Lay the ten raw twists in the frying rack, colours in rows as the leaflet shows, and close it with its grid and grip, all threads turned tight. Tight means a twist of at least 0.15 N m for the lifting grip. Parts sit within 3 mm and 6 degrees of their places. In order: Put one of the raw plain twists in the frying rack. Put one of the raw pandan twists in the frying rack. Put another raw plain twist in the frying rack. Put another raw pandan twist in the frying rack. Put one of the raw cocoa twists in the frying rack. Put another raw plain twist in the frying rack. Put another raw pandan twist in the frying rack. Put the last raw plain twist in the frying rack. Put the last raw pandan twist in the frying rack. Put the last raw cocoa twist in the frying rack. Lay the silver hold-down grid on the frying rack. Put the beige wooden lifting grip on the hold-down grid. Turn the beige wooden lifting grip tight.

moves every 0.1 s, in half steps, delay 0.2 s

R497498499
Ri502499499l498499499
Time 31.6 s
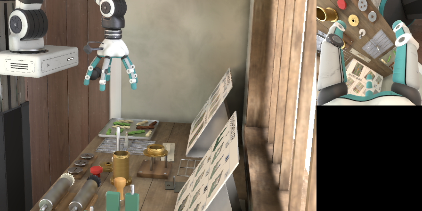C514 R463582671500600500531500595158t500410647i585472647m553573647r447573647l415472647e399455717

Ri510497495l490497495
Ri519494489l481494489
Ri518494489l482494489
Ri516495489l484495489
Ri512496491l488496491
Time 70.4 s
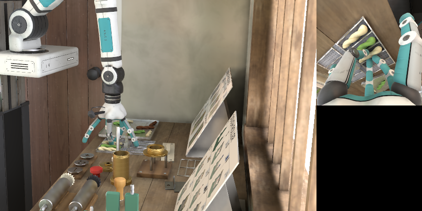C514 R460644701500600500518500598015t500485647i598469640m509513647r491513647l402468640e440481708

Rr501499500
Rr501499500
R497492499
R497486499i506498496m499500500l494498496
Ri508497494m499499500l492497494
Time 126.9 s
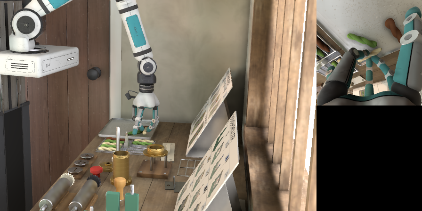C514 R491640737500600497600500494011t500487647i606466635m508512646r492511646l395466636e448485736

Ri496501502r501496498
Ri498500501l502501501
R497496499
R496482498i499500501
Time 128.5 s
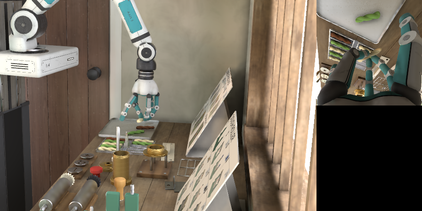C514 R489625719498600497578500437011t500487647i597468640m508511646r492511646l402469641e438475726

R494500452499556498500
R493502450499558498500
R494502452500558500500
R494504456500554500500
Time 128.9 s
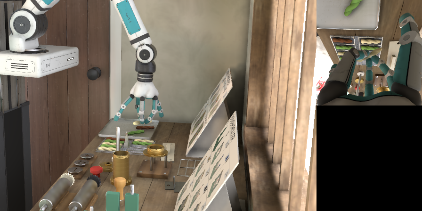C514 R488625708497600499543500410011t500487647i597468640m508511646r492511646l402469641e438476720

R493508462500550500500
R494512471500542500500
R496512482499528498500
R496508490497514499500
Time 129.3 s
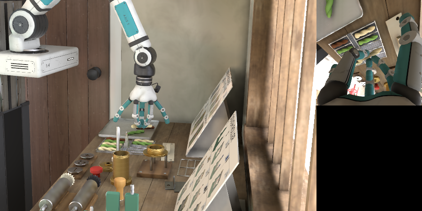C514 R487627699496600500502500400011t500487647i597468640m508511646r492511646l402469641e438477714

hold
R497498499500500500500m499495499
hold
hold
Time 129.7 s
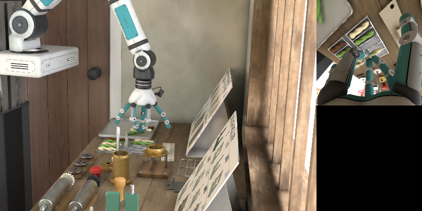C514 R487629696497600500488499401011t500487647i597468640m508511646r492511646l402469641e439479713

R497518499
R497538499
R497546499500502500500
R497544499
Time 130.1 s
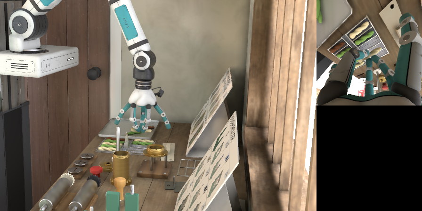C514 R487630696497600500488500401010t500487647i597468640m508511647r492510646l402469641e440480712

R497538499
R497528499m498496497r501498499
R497518499
R497512499t500504498m498497497r501499499
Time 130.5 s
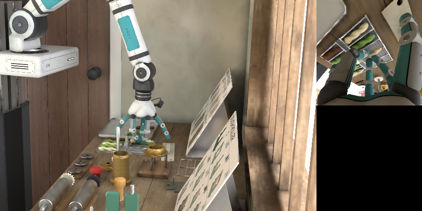C514 R487640696496600500487500401010t500487647i597468640m508511647r492510646l402469641e445487710

R499506498t500501500m499499500r500499500
Rt500499500m500500501r499500500
Rm501500501r499500500
Rt500499499m501501500r499501500
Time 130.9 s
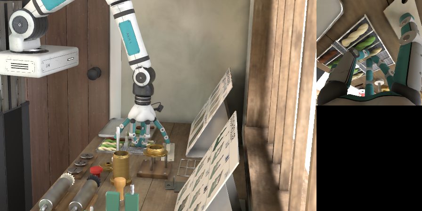C514 R487644696496600500487500401011t500487647i597468640m508511647r493511646l402469641e447489710

Rm502502500
Rt500497500m503503500r498503500
Rr499502500
Rt500498500
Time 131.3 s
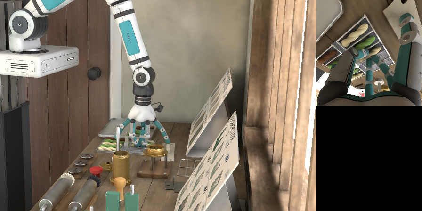C514 R487644696497600500487500401013t500485646i597468640m509512647r492511646l402469641e447489710

Rm501502500
hold
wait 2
R498492501m500500501
R498486501
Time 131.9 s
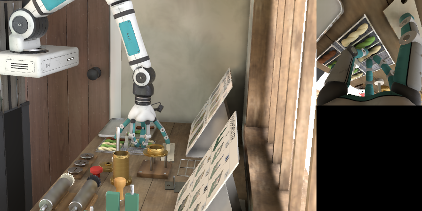C514 R487644696497600500487500401018t500483646i597468640m511515647r491513646l402469641e447489710

R497488499i507498496m499500500l493498496
Ri510497493m499499499r499501500l490497493
Ri511497492l489496492
Ri509497493l492497493
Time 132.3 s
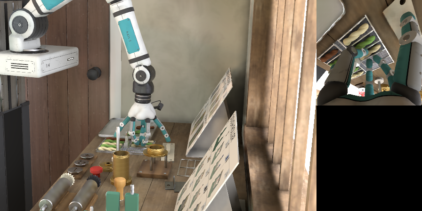C514 R487642696497600500487500401018t500483646i601467638m511515648r491513646l399467638e446488710

R499496498i506498495l494498495
R498482501
R499468506i501500499l496499496
R497466511502498499500i503499497l498499498
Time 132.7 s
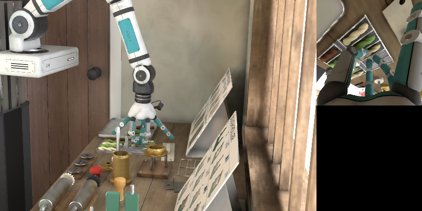C514 R487641696497600500487500401019t500483646i612464630m510514647r490514646l390464632e446488710

R498470515502494499500t500498500m501502500r499502500
R498476515500480500500t500497500i503499497m502502500r498502500l498499498
R498482515500464500500l499500499
R497486518500452500500
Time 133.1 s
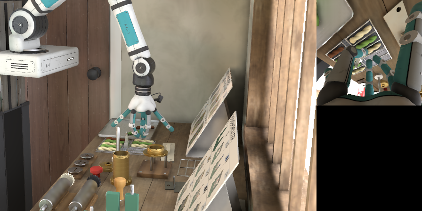C514 R487635699497600500491500400020t500482646i612464630m511515647r489515646l388464630e443483712

R497488518500444500500m500501500
R497490518500440500500
R497490518500440500500
R498492520502440499500
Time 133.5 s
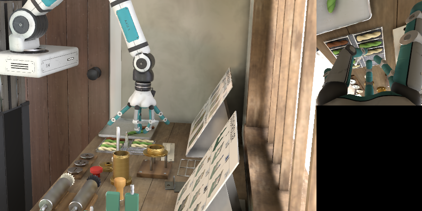C514 R487632703497600499529500404024t500480646i612464630m512516647r488516646l387464629e441480716

R498494520502440499500
R498494520500440500500
R498494520500440500500
R498496520502440499500
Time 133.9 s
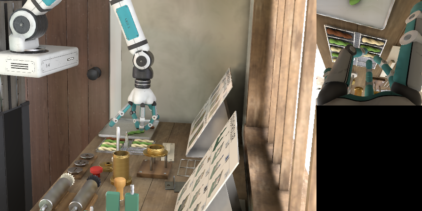C514 R487631708498600498569500428024t500480646i612464630m512516647r488516646l387464629e440478719

R496496521502440499500
R496496521500440500500
R498496520500442500500
R498498520502442499500
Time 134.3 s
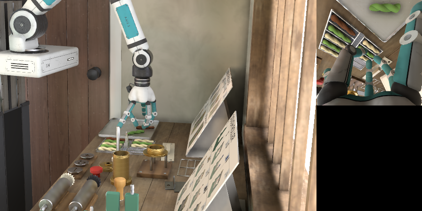C514 R487630713499600498594500467024t500480646i612464630m512516647r488516646l387464629e440477721

R498498520502440499500
R497498518500440500500
R496498521500440500500
R496500521500440500500
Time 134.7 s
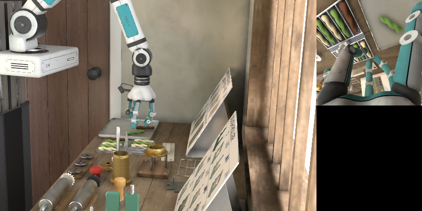C514 R487630717500600498599500513024t500480646i612464630m512516647r488516646l387464629e440477724

R498500520500440500500
R498498520503440501500
R496498521503440501500
R498500520500440500500
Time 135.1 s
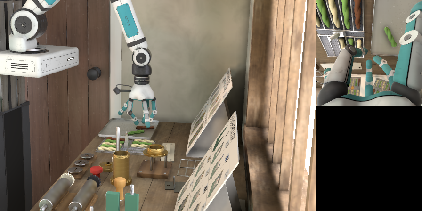C514 R487630722501600499583500556024t500480646i612464630m512516647r488516646l387464629e440476727

R498502520500440500500
R498502520500440500500
R498500520500440500500
R498502520500440500500
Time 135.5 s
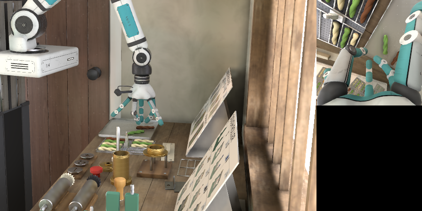C514 R487630727501600500549500587024t500480646i612464630m512516647r488516646l387464629e440477729

R498504520500440500500
R497504518500440500500
R497504518502442499500
R497506518501444502500
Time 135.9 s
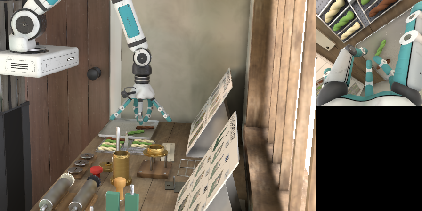C514 R487631732500600500504500600024t500480646i612464630m512516647r488516646l387464629e441477732

R498510515500446500500
R498514513500458500500
R495516508500470500500
R498510504500484500500
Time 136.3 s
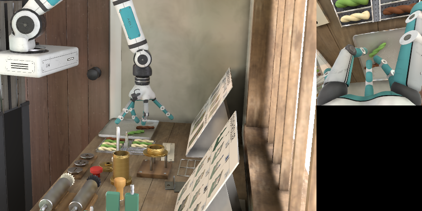C514 R487634736500600500463500593024t500480646i612464630m512516647r488516646l387464629e442479734

hold
hold
hold
R488512512502496499500
R480526524502494499500
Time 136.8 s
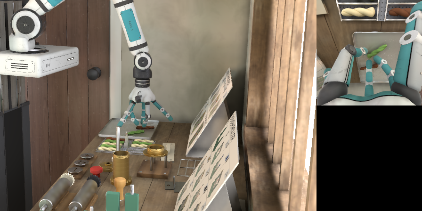C514 R487636737500600500454500589024t500480646i612464630m512516647r488516646l387464629e444480735

R481530523500496500500
R488528515
R493524504
R497516499
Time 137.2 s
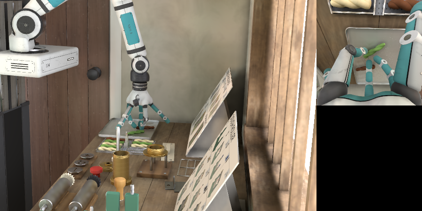C514 R484640741500600500451500587024t500480646i612464630m512516647r488516646l387464629e446483737

hold
hold
Rt500501500i501500499m499498500r501500500
Rt500505500m497496500r503497500
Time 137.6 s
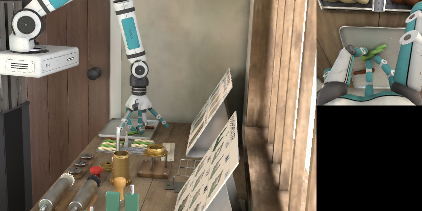C514 R483645741500600500451500587024t500480646i612464630m512516647r488516646l387464629e448486738

Rm497496500
Rt500505500m497495500r502496500
Rt500505500m497495499r503496500
Rt500500499m499499499
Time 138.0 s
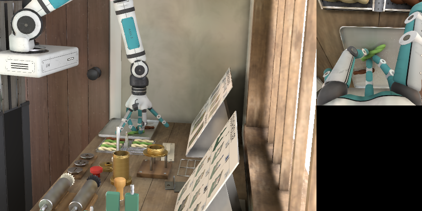C514 R483644741500600500451500587017t500484647i611464631m509513647r490514646l387464629e448486738

Rt500502499m498498499r501499500
Rt500505497i500500499m497495497r502497497l503501503
Ri498501502m498496498r501498498l506502505
R497490499i497501503r501497498
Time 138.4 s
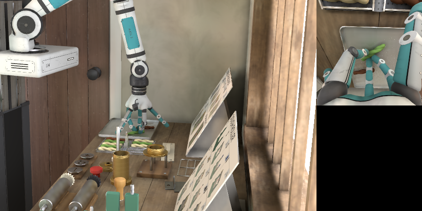C514 R483644741500600500451500587013t500485647i610464632m508512647r491512647l387464629e448486738

R497478499i497501502l505501504
R497466499m498496498l506502505
R497460499i498500502l506502505
R499472498i495501503l505501503
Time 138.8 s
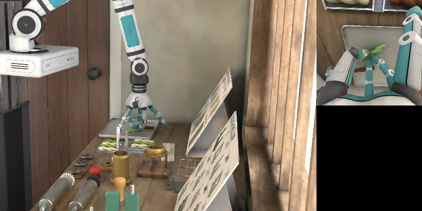C514 R483641741500600500451500587011t500486646i606466636m508511647r492511646l394466635e447484738

Ri495502504m499496498l501500501
Rl501500500
Ri497501502l501501501
R496496498i499500501l500501500
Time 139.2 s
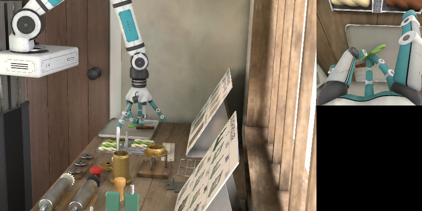C514 R483637741500600500451500587011t500486646i601467639m508511647r492511646l398467638e443480738

R497482495l501501501
R498466492
R498464485500502500500i503499498l501500500
R496470479500508500500
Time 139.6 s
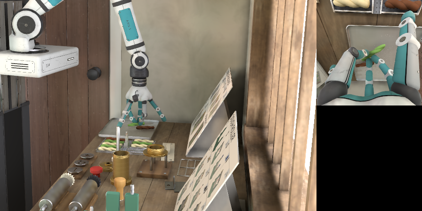C514 R483635741500600500451500587011t500486646i601467640m508511646r492511646l399468639e443479737

R497476476500522500500
R499482475500538500500i502499498r500498499l502500501
R499486475500552500500
R497488476500558500500
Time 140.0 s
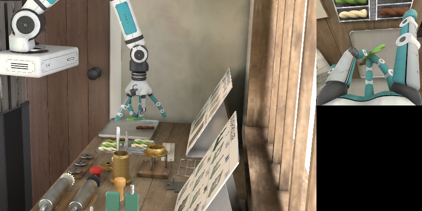C514 R483629736500600500462500593011t500486646i603467638m508511646r492511646l400468639e438475735

R496490474500560500500
R498490473500560500500
R498492473500560500500
R498494473500562500500
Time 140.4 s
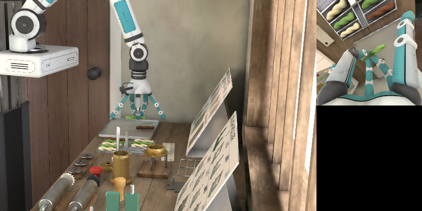C514 R483626731500600500506500600011t500486646i600467640m508511646r492511645l402468641e436473732

R498494473500562500500
R497494472500560500500
R497496472500560500500
R497498472497562499500
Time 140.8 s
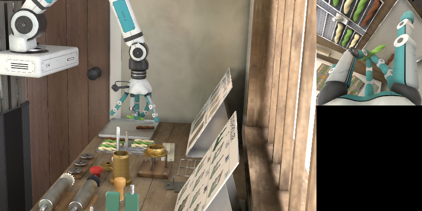C514 R483625725500600500551500586011t500486646i600467640m508511646r492511645l402468641e436472729

R498498473497560499500
R498498473500560500500
R498498471500562500500
R497498472500562500500
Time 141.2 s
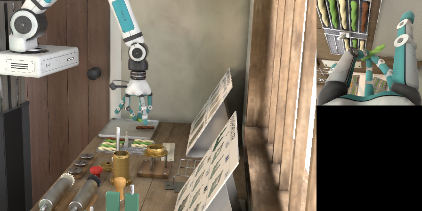C514 R483625719500600499584500554011t500486646i600467640m508511646r492511645l402468641e435472726

R498498473500560500500
R498498473500560500500
R497498472500562500500
R497498472499562498500
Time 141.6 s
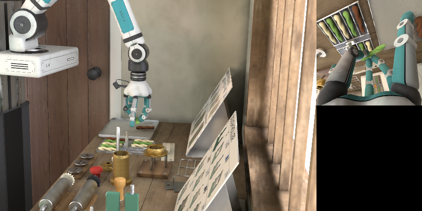C514 R483625713500600499600500509011t500486646i600467640m508511646r492511645l402468641e435473722

R498498473499560498500
R498498473500560500500t500505498m500496499r499499500
R497500472500560500500
R497500472500562500500
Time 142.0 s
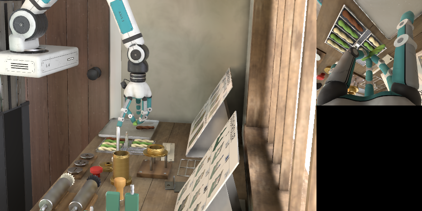C514 R483625707500600499593500462011t500486646i600467640m508511646r492511645l402468641e435473719

R498498473500562500500
R499498472500560500500
R498500471500560500500
R497502472500560500500
